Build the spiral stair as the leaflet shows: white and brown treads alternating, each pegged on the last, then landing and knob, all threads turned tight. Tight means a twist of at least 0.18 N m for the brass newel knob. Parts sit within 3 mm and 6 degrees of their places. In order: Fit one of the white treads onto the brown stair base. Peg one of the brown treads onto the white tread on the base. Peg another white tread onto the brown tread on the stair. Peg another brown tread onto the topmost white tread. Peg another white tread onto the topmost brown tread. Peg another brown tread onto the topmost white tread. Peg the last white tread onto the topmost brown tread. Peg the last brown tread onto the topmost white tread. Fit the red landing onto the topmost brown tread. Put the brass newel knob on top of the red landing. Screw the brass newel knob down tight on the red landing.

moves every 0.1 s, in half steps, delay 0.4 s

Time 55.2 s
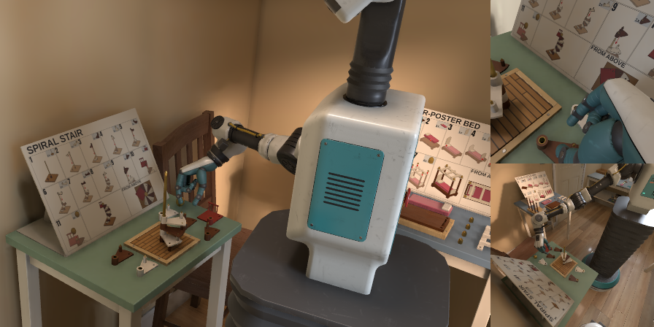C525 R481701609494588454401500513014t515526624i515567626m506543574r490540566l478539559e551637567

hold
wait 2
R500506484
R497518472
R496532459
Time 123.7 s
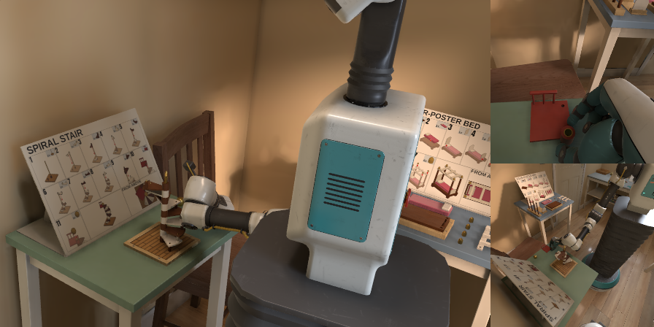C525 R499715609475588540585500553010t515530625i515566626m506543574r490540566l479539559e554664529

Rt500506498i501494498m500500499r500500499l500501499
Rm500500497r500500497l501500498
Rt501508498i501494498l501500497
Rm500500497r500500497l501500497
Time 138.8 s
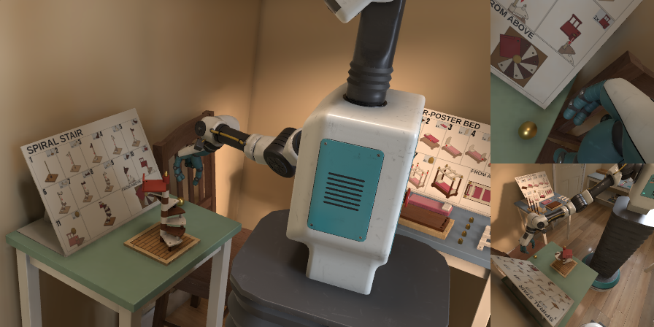C525 R478701641500600500413500549038t515520624i524573626m506573625r490540566l479539559e543637564

R489516475
R484530466
R482538464
R485542468
R494536481
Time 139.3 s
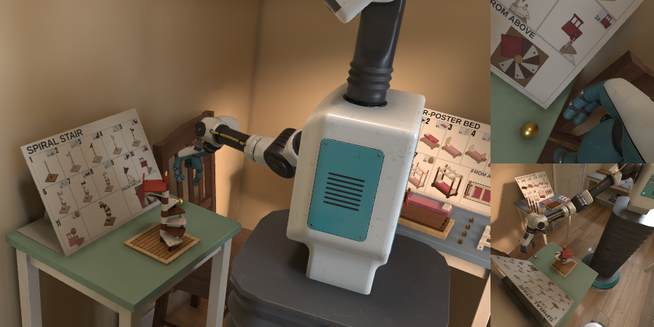C525 R478702639500600500413500549038t515520624i524573626m506573625r490540566l479539559e543639563

R497526490
R501518494
R500506496
R502498496
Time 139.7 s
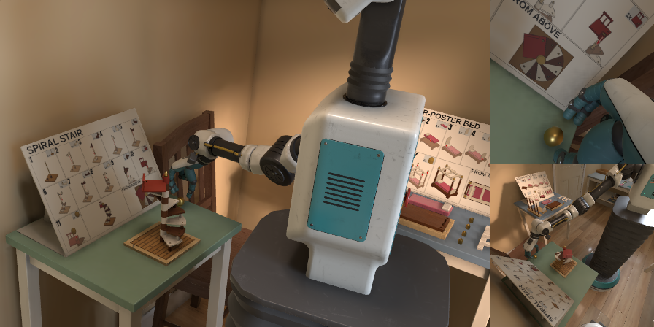C525 R474711634500600500413500549038t515520624i524573626m506573625r490540566l479539559e539641559

hold
Rt500505500i500494499m500496500
hold
Ri500495500m500496500
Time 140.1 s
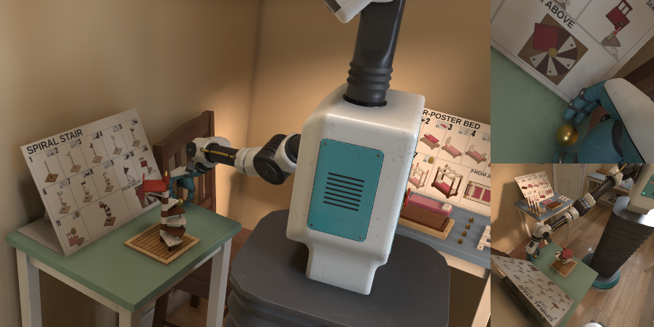C525 R474715633500600500413500549038t515520624i524573626m506573625r490540566l479539559e537640559

Rt500504500i500496500m500496500
Ri500496500m500496500
Rt500504500i500495500m500496500
Rt500504500i500496500m500496500
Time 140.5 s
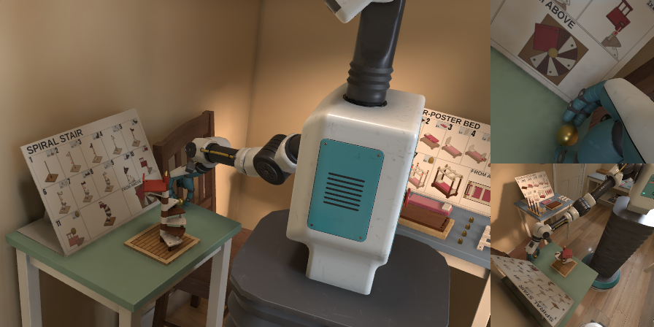C525 R474715633500600500413500549030t515524624i524568625m506570625r490540566l479539559e537640559

Rt500499500i500498500m500496500
Ri500501500m500498500
Rt500505499i499498500
Rt500508498i499497499m500500499r500500497l500500498
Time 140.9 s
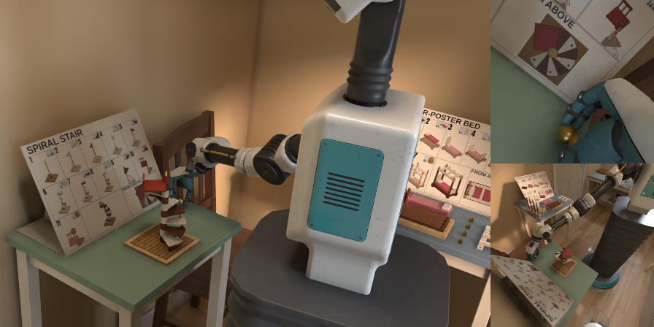C525 R474715633500600500413500549022t515527624i524564625m506566625r490540566l479539559e537640559

Rt500507499
Ri500497499m500498499r500500497l500500497
Rt501504499r500501498
Rr500501498l500501498
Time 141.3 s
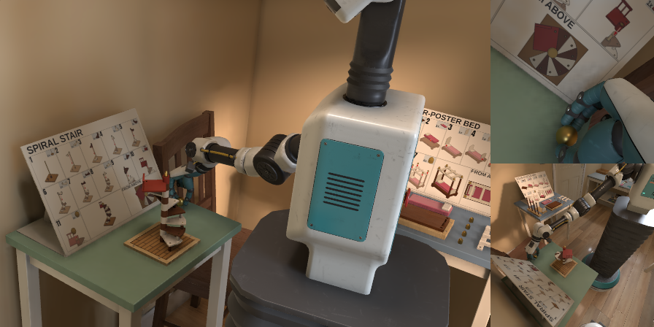C525 R474715633500600500413500549021t515527624i524563626m506563625r490540566l479539559e537640559

hold
R502484496500500502500
R502462498
R505434494502498502500
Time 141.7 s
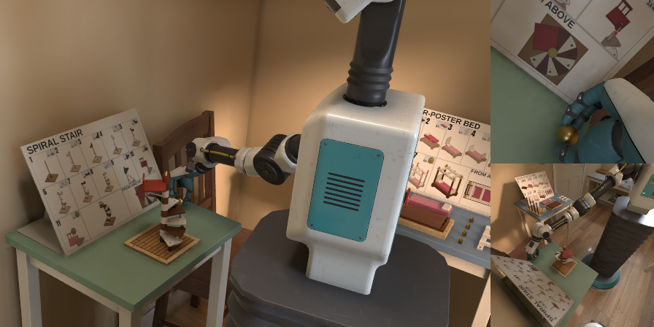C525 R474715633500600500413500549020t515528624i524562625m506564625r490541562l478539556e537640559

R502412484500492500500t501506499r500500499
R501402472500482500500l501500499
R496400461500472500500r500501499
R495408451500464500500i499496499
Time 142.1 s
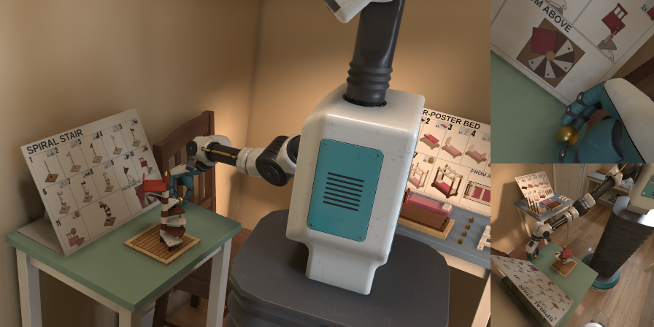C525 R474710633499600500413500549020t515528624i524562625m506564625r490541561l478540555e543642559

R494418447498462500500r499501499
R496428447498462500500
R495434449498460500500
R495440449498460500500
